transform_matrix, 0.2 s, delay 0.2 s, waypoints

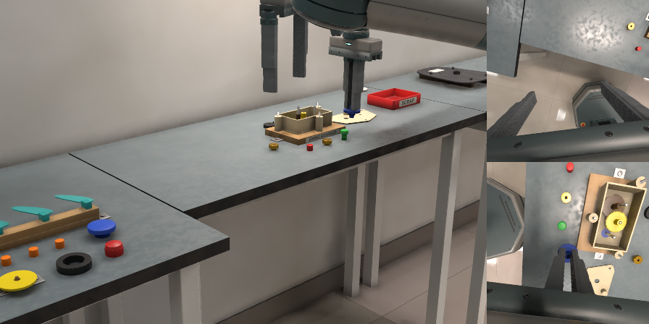R 559 -173 78, 1 0 -100, 92 -40 1, 11. L 559 258 229, 0 0 -100, 0 -100 0, 128. Camera 91 1384 491, 42 -85 -33, -90 -44 -1
right matrix: 0.396 0.918 0.007 0.559 0.918 -0.396 -0.003 -0.173 0.000 0.007 -1.000 0.078; gripper: 0.011
left matrix: 1.000 0.001 -0.002 0.559 0.001 -1.000 0.001 0.258 -0.002 -0.001 -1.000 0.229; gripper: 0.128

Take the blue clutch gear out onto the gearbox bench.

right matrix: 0.387 0.922 0.004 0.537 0.922 -0.387 0.000 -0.176 0.002 0.004 -1.000 0.033; gripper: 0.000
left matrix: 1.000 0.000 -0.001 0.559 0.000 -1.000 0.001 0.259 -0.001 -0.001 -1.000 0.229
